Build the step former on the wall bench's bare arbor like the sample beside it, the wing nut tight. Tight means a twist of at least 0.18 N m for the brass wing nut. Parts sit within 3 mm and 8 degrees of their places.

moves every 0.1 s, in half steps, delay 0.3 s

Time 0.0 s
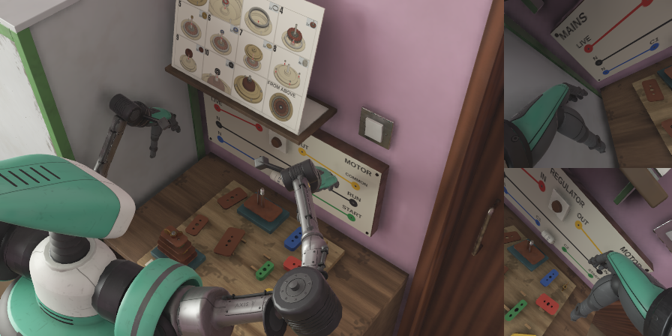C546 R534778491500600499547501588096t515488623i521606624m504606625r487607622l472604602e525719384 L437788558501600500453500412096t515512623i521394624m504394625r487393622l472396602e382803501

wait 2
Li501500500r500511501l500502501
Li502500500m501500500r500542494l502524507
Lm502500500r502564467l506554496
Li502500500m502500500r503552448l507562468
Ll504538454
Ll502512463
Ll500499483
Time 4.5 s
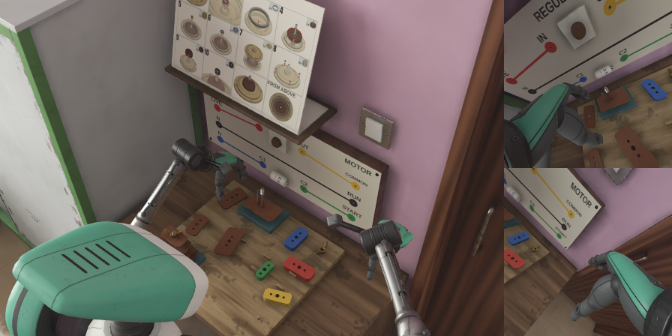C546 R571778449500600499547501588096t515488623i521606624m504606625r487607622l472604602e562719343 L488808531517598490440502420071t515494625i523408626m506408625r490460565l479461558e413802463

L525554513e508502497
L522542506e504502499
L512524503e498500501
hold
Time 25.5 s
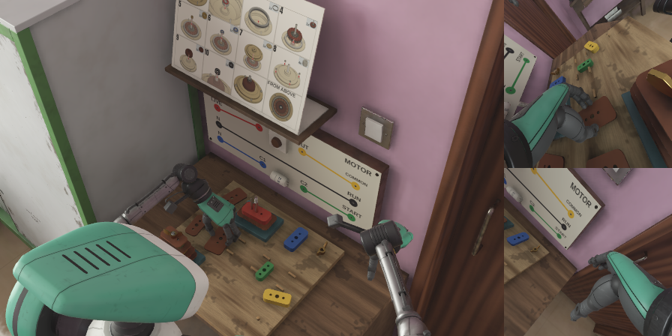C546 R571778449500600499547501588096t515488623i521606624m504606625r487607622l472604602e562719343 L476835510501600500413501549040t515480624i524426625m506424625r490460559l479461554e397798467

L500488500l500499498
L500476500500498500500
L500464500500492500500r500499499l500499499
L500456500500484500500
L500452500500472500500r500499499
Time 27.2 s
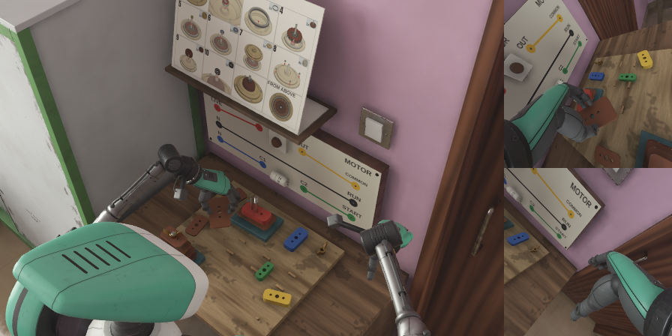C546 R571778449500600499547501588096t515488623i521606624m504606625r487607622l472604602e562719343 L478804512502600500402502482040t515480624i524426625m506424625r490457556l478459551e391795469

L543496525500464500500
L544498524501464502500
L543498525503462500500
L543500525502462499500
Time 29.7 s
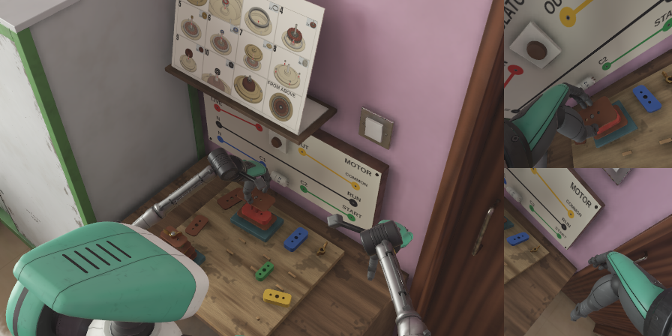C546 R571778449500600499547501588096t515488623i521606624m504606625r487607622l472604602e562719343 L501808525502600499440500420040t515480624i524426625m506424625r490457556l478459551e415792470

L500520500
L500540500
L500554500
L500554500
L499544498e489510493
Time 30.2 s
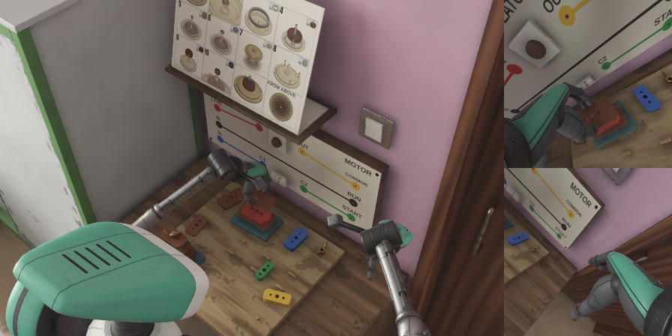C546 R571778449500600499547501588096t515488623i521606624m504606625r487607622l472604602e562719343 L501811525502600499440500420040t515480624i524426625m506424625r490457556l478459551e414793469

L499530498
hold
hold
L500500500
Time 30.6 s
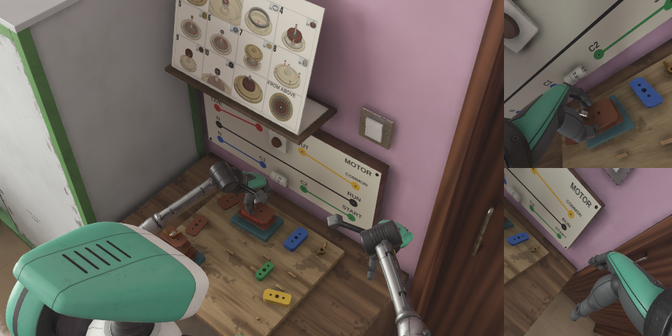C546 R571778449500600499547501588096t515488623i521606624m504606625r487607622l472604602e562719343 L502821525502600499440500420039t515480624i524427625m506424625r490457556l478459551e413796467

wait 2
L501498502t500504502i500493502m500493502r500501502l500501501
L501494502t500520502i500481502m500480502r500501503l501501503
L500478500t500528500i500472500m500472501r500502508l501502507
L502460499500502500500t500525498m500477499r500502507l501501505
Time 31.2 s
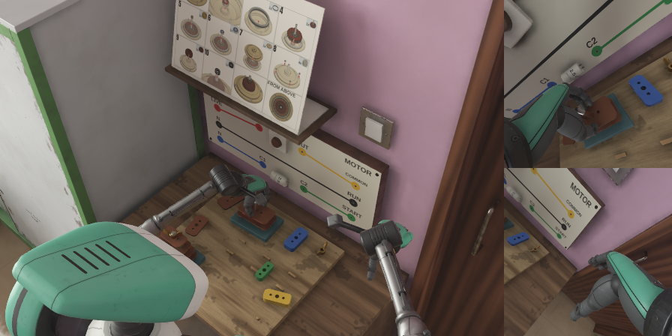C546 R571778449500600499547501588096t515488623i521606624m504606625r487607622l472604602e562719343 L501822525502600499440500420038t515479625i524426625m506426625r490457556l478459551e413796467

L500440497502514499500i500489498
L501434494504526499500i500497499r500501503l500500502
L503446475504532499500
L509468450503536500500l500500502
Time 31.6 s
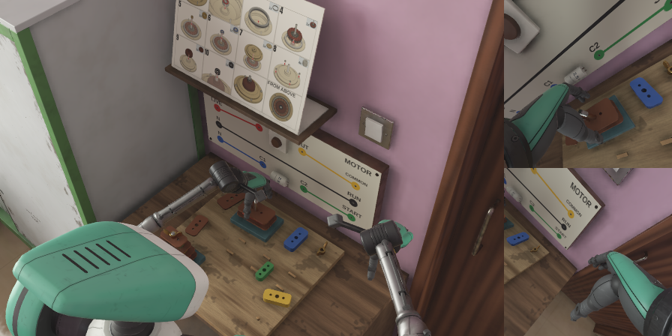C546 R571778449500600499547501588096t515488623i521606624m504606625r487607622l472604602e562719343 L502814525503600499437501422094t515507624i524398625m506398625r490460564l479461557e413794469

L511496430503536500500
L514514423504536499500
L515524422504536499500
L515524422503536500500
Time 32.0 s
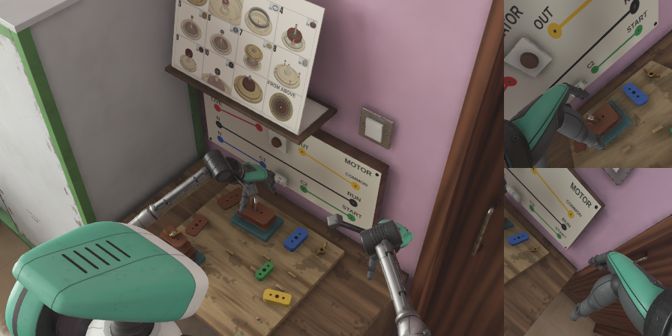C546 R571778449500600499547501588096t515488623i521606624m504606625r487607622l472604602e562719343 L503807516503600502420503440096t515509624i524399626m506397625r490460566l479461559e411793469

L515526422504536502500
L515526422504538502500
L515524422503538500500
L515524422503536500500
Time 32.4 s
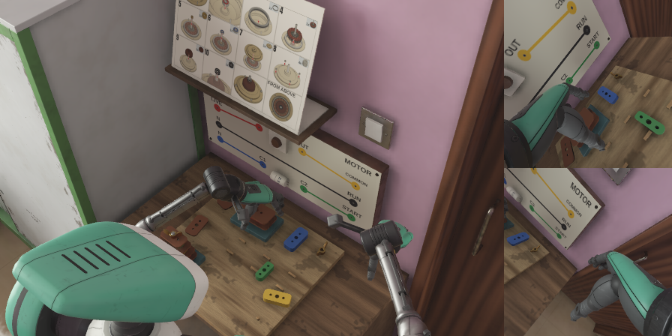C546 R571778449500600499547501588096t515488623i521606624m504606625r487607622l472604602e562719343 L506812502503600504408505460096t515509624i524399626m506397625r490460566l479461559e407798466

L514524423504536502500
L515526422504536502500
L516526424504536502500
L515528425504536502500
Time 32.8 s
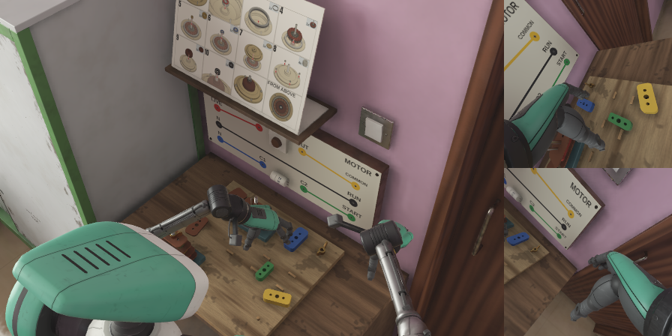C546 R571778449500600499547501588096t515488623i521606624m504606625r487607622l472604602e562719343 L509818483504600507401505490096t515509624i524399626m506397625r490460566l479461559e406802463

L512532427505536503500
L511538433504534502500
L509538453502526503500
L506534472501518502500
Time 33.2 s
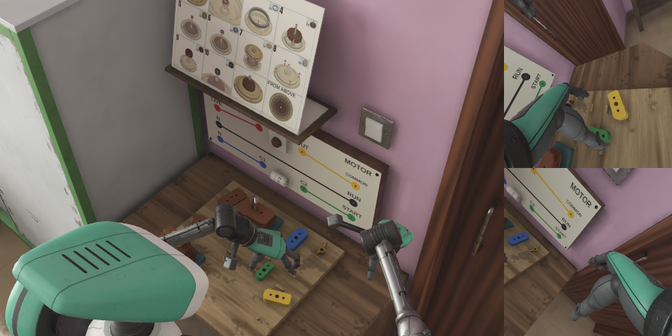C546 R571778449500600499547501588096t515488623i521606624m504606625r487607622l472604602e562719343 L512823469504599510401503513096t515509624i524399626m506397625r490460566l479461559e408804461

L503520488
hold
hold
hold
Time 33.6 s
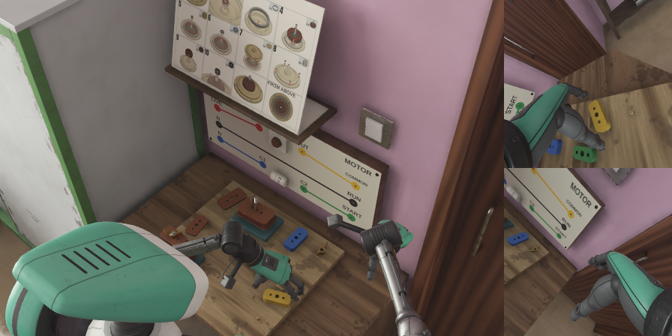C546 R571778449500600499547501588096t515488623i521606624m504606625r487607622l472604602e562719343 L514831461505599511405501530096t515509624i524399626m506397625r490460566l479461559e409805459

L498510501t500494500i500501499m500506500
L498520501i500501499
L498522501t500495500m500506500
L500516500t500495500m500506500
Lt500494500m500506500
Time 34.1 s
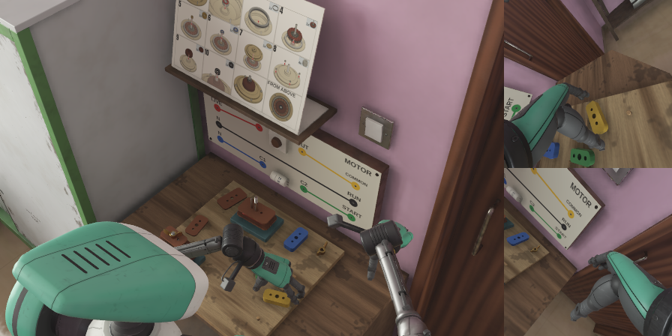C546 R571778449500600499547501588096t515488623i521606624m504606625r487607622l472604602e562719343 L514833461505599511405501530087t515504624i523403627m506401625r490460566l479461559e408806459

Lm500505500
Lt500495500i501492498m500505500
L500500500t500494500m500505500
Lm500505500
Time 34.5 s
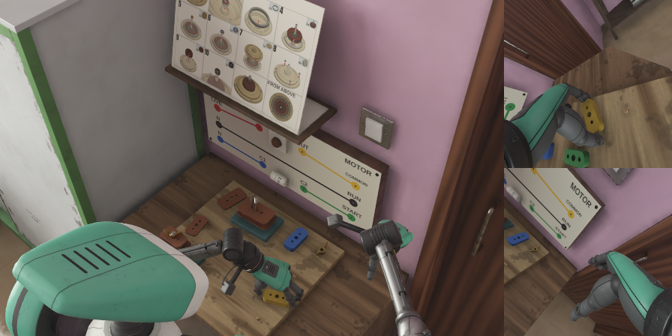C546 R571778449500600499547501588096t515488623i521606624m504606625r487607622l472604602e562719343 L514835461505599511405501530078t515499624i523404627m506408625r490460566l479461559e408807458

Lt500499500m500501500
Lt500493500i499503501m500504500r500500499l500500499
L500496500t500486500i499506502m500507500r500500497l500500497
L498480501t500482499i499508502m500509499l501500497
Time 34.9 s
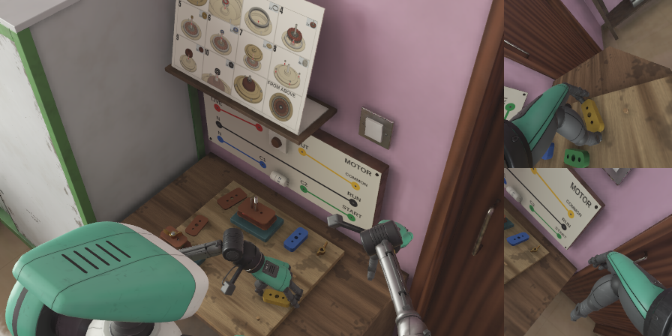C546 R571778449500600499547501588096t515488623i521606624m504606625r487607622l472604602e562719343 L514835461505599511405501530076t515495624i524397625m506411625r490460566l479461559e408807458

L497458505500502500500m500510499r500500497
L487436523498506501500t500485499i500505501m500513498r500500497l501499498
L478424543500510503500m500515498l501500498
L468428566498514501500i500503500r500500497l500500498
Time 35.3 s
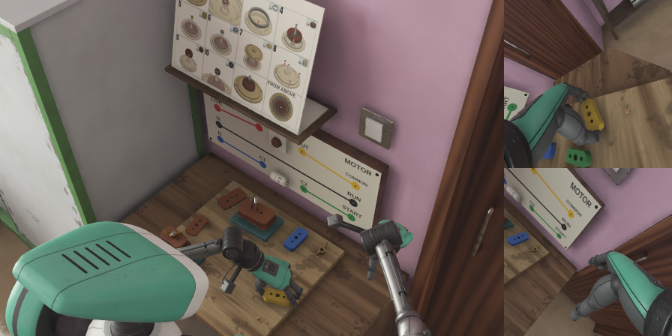C546 R571778449500600499547501588096t515488623i521606624m504606625r487607622l472604602e562719343 L514831461505599511405501530069t516491624i523405627m506409625r490460563l479461557e408805459

L461440584498516501500t499485499r500500497l500500498
L460448595498514501500
L462452598498514501500r500499498l500499498
L469458600497514502500
